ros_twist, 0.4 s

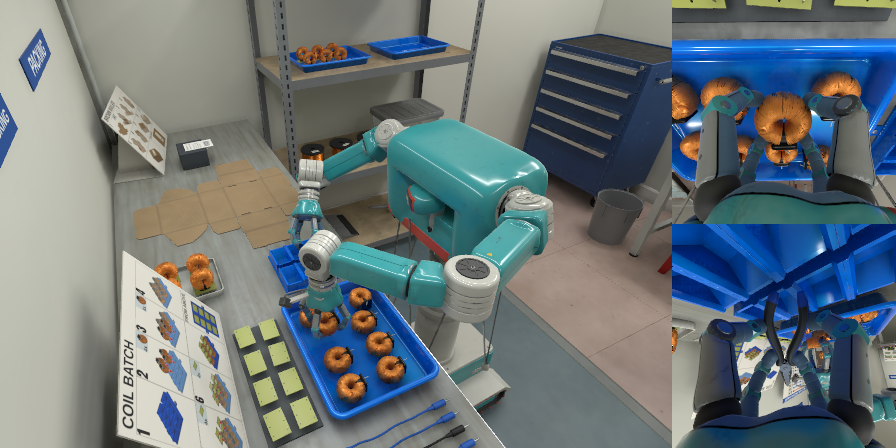R 468 -82 891, 40 59 -70, -22 81 55, 41, tips 0 -32 122, 38 0 122, 0 22 121, -19 0 121. L 531 167 862, -1 -1 -100, 67 -75 0, 56, tips 0 35 123, 37 0 123, 0 -34 123, -33 0 122. Base. Camera 795 757 1604, -37 -73 -58, -88 47 -2

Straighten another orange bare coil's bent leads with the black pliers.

right_twist: {linear: {x: 0.000, y: 0.000, z: 0.000}, angular: {x: 0.00, y: 0.00, z: 0.00}}
right_gripper: {position: 0.026}
right_thumb: {thumb_x: 0.000, thumb_y: 0.000, thumb_z: 0.000}
right_index: {index_x: 0.000, index_y: 0.000, index_z: 0.000}
right_middle: {middle_x: 0.000, middle_y: 0.000, middle_z: 0.000}
right_ring: {ring_x: 0.000, ring_y: 0.000, ring_z: 0.000}
left_twist: {linear: {x: 0.008, y: -0.116, z: 0.101}, angular: {x: -0.10, y: 0.27, z: 0.86}}
left_gripper: {position: 0.041}
left_thumb: {thumb_x: 0.000, thumb_y: 0.000, thumb_z: 0.000}
left_index: {index_x: 0.000, index_y: 0.000, index_z: 0.000}
left_middle: {middle_x: 0.000, middle_y: 0.000, middle_z: 0.000}
left_ring: {ring_x: 0.000, ring_y: 0.000, ring_z: 0.000}
cmd_vel: {linear: {x: 0.000, y: 0.000}, angular: {z: 0.000}}
